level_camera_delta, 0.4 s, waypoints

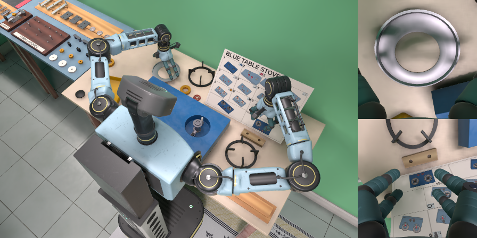R 312 955 579, 0 100 -1, -63 0 78, 50, tips 19 -33 131, 19 33 131, -19 33 131, -19 -33 131. L -104 1075 997, -1 100 0, 51 0 -86, 112, tips 18 95 113, 19 -95 113, -19 -93 114, -19 95 113. Base. Camera 1120, -3 85 53, 100 3 0

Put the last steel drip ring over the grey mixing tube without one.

R500500500500500500499t500500500i500500500m500500500r500500500 L500529501500499499500t500501499i500500500m500499499r500501499 B500500500
